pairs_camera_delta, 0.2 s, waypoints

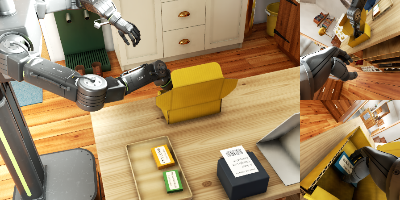R 130 21 1375, 11 88 46, 97 -20 16, 50, tips 12 9 104, 17 71 105, 3 71 105, -11 69 102, -23 66 92. L -84 -254 1531, 34 74 58, -73 -19 65, 31, tips 12 -17 104, 18 -60 105, 3 -61 105, -11 -61 102, -23 -62 92. Base. Camera 896, -7 -78 -62

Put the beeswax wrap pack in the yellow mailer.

R: position x=+0 y=+4 z=+4 rotation rx=+0.0 ry=+0.1 rz=+0.0 grip=-15 thumb thumb_x=+0 thumb_y=+18 thumb_z=-3 index index_x=+0 index_y=-11 index_z=-1 middle middle_x=+0 middle_y=-7 middle_z=-1 ring ring_x=+0 ring_y=-1 ring_z=+0 little little_x=+0 little_y=+0 little_z=+0 | L: position x=+0 y=+0 z=+0 grip=-1 thumb thumb_x=+0 thumb_y=+0 thumb_z=+0 index index_x=+0 index_y=+0 index_z=+0 little little_x=+0 little_y=+0 little_z=+0 | base forward=+0 left=+0 turn_left=+0.0
